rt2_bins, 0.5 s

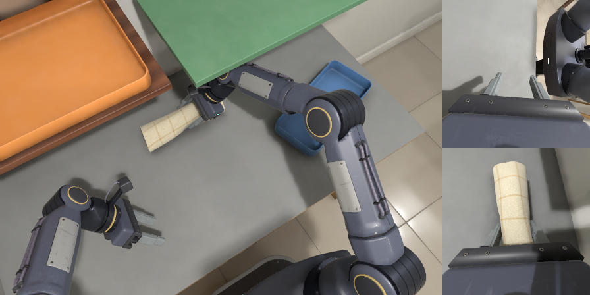R 686 -71 30, 22 58 -78, 97 -2 26, 58. L 411 164 101, -37 -51 -78, -91 2 42, 60. Base. Camera 195 101 916, 36 -21 -91, -52 -85 -1

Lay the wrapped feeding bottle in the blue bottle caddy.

0 104 83 169 128 131 138 161 128 128 128 128 128 128 117 128 128 128
